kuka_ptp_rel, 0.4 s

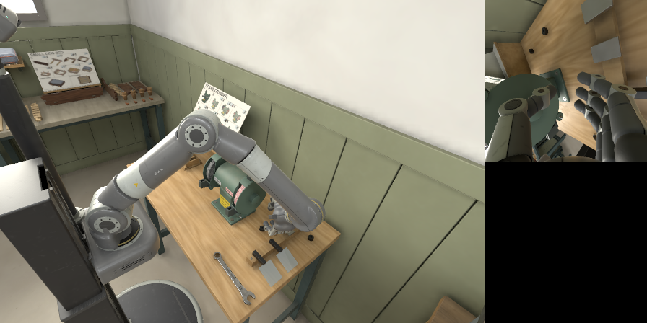R joints 25 41 -21 92 24 95 17, 575 -209 132, 21 64 -74, -32 -67 -67, 36, tips 0 -31 176, 30 29 178, 0 28 178, -30 28 178. Torso joints 760. Base. Camera 34 -645 882, 52 62 -58, 79 -61 5

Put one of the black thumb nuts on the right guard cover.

PTP_REL {A1 -8.10, A2 -0.49, A3 -6.59, A4 0.48, A5 0.54, A6 -5.29, A7 18.79}
GRIP(35.8)
